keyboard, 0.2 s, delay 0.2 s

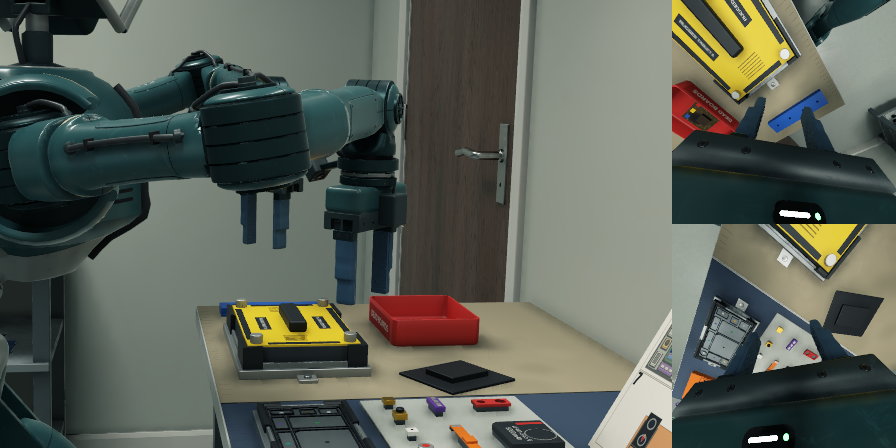R 40 237 1141, 0 100 0, 52 0 86, 70. L -100 236 1480, 1 100 1, -78 0 63, 51. Base. Camera 371, 0 14 99, 100 -3 0

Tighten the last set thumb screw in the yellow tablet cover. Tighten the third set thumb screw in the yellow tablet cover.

L> d10 w22 q5 z19
